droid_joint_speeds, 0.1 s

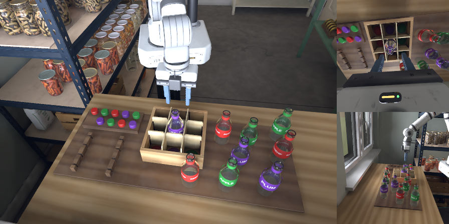R joints -4 25 106 0 49 16, 568 33 225, 0 0 -100, 21 98 0, 50. Torso joints 536. Camera 1067 11 702, -69 -1 -73, 4 100 -5

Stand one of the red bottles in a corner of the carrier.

[-0.39, 0.05, -0.21, 0.00, 0.16, 0.39, 0.54, -0.001]
